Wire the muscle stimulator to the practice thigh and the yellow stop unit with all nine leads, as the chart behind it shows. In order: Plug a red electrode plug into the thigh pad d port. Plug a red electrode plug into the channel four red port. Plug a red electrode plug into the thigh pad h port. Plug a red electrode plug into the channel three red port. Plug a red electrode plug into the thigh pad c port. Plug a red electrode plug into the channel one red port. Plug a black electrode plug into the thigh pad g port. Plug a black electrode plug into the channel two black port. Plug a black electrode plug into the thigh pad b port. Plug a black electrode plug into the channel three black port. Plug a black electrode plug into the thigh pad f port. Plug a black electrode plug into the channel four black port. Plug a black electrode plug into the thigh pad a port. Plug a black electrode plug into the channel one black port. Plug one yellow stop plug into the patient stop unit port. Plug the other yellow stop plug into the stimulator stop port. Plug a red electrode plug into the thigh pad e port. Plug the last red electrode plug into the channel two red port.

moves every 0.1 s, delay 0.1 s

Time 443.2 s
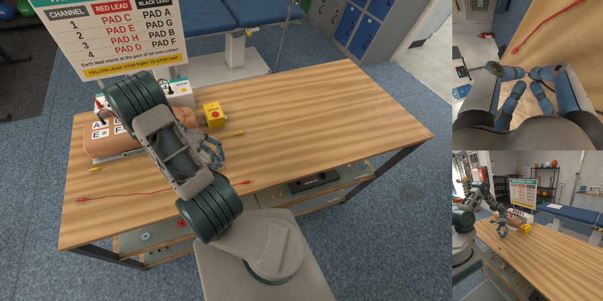C556 R494664349574561472485556581019t500481656i519500656m500519656r483500656e457573329 E482556

Ri497500499r501500500
Rt500501500m500497499
hold
hold
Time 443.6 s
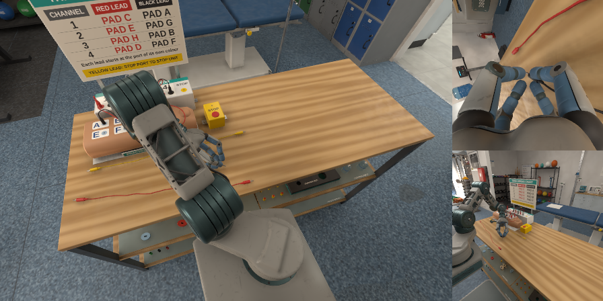C556 R494664349575560472485556581018t500482656i518500656m500519656r484500656e457573329 E482556

R500492500504500503500r501500500
R501479499510498508500i497500499
R501470498514497510500t500501500
R500468499515497511500m500497499
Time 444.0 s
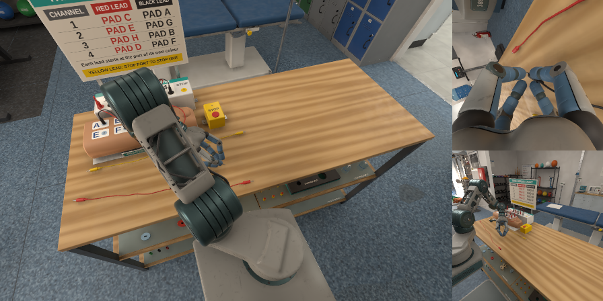C556 R494658349570568479480547586017t500482656i518500656m500518656r485500656e463562319 E482556

R496471502515498511500
R492472503515499511500i497500499r501500500
R487474505515500510500
R483476508515501511500
